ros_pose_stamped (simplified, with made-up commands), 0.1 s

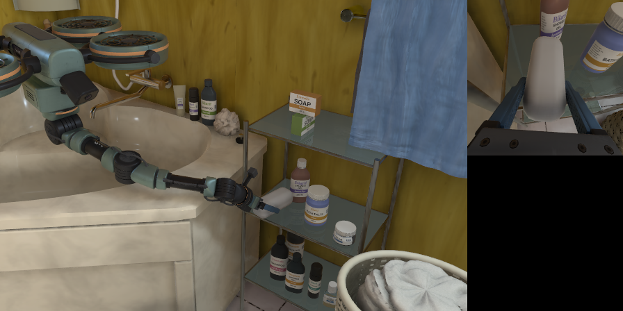R 569 461 42, -3 80 -60, 100 4 0, 64. Camera 1425 -414 884, -68 57 -47, 64 77 1
pose: {position: {x: 0.5689, y: 0.4609, z: 0.0423}, orientation: {x: -0.621, y: -0.645, z: -0.308, w: 0.321}}
gripper: {position: 0.0637}

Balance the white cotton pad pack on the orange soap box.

pose: {position: {x: 0.5787, y: 0.4294, z: 0.0566}, orientation: {x: -0.621, y: -0.644, z: -0.308, w: 0.323}}
gripper: {position: 0.0629}
